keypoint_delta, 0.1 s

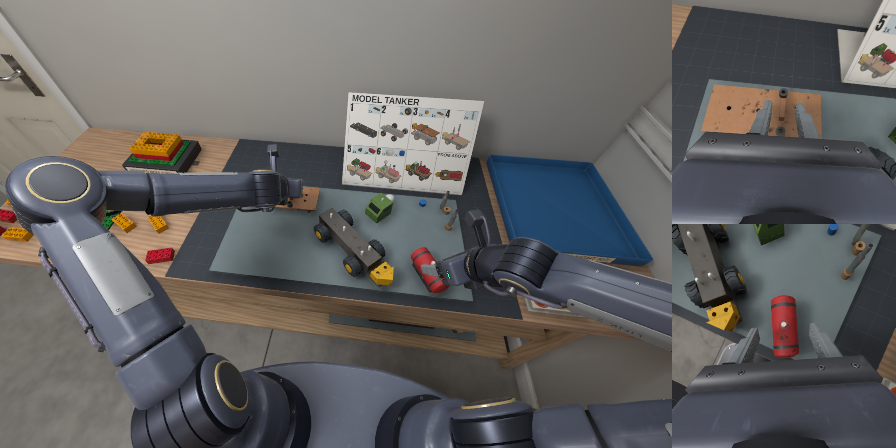R 239 568 327, -20 84 51, 93 0 37, 72. L -135 587 593, 8 68 73, 99 0 -11, 33. Base. Camera 1501, 0 79 61, 100 0 0

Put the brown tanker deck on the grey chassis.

L500505501 B500500500
